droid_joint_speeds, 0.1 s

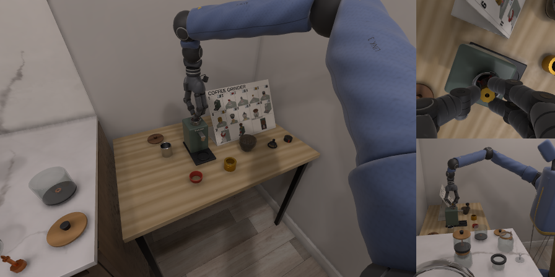R joints 117 28 -116 86 -79 24 -62, 868 -192 222, 0 0 -100, -89 -45 0, 8, tips 0 -18 176, 15 12 177, -15 14 177. Torso joints 566. Base. Head -17 37. Camera 139 -31 636, 76 -23 -61, -30 -96 0

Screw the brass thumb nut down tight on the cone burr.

[-0.13, 0.06, 0.24, -0.02, -0.18, -0.15, 1.78, 1.00, 0.000, 0.000, 0.000, 0.000, 0.000, 0.000, 0.000, 0.000, 0.000, 0.000, 0.000, 0.000, 0.00, 0.00, 0.00]
